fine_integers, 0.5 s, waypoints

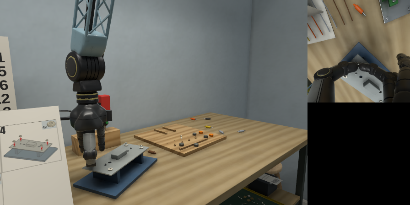R 733 64 70, -1 2 -100, 64 -77 -2, 2, tips 0 -14 158, 30 111 167, 0 11 160, -30 110 167. Camera 296 537 349, 43 -89 -17, -90 -43 -2
73262,6437,7039,-29365,-10628,77,184,0,-1423,15816,3034,11082,16738,0,1091,16003,-3034,11033,16716

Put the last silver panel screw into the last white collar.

73267,6437,7040,-29367,-10626,72,1437,0,-1991,15820,3034,12339,15842,0,1755,16000,-3034,12306,15791
